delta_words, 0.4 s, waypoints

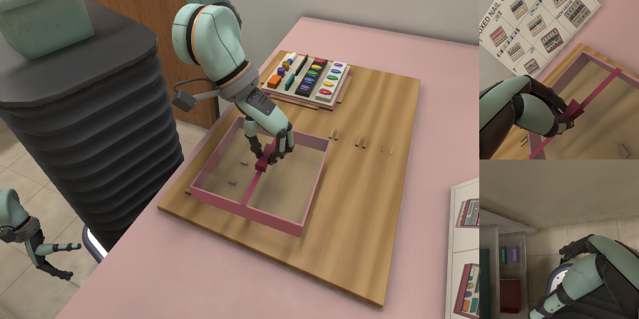R -427 704 311, 88 47 -3, -44 80 -41, 81, tips 13 -10 103, 18 89 104, 3 90 105. L 35 361 337, 0 100 0, -91 0 41, 8, tips 13 -29 104, 18 -49 105, 3 -50 105. Base. Camera 1255, -2 74 67, 100 2 0

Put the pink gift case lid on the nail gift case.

R right 0t500500500i500500500m500500500 L right 50 up 16 away 132 cw 1 close 8t501482493i499511496m500507497 B500500500
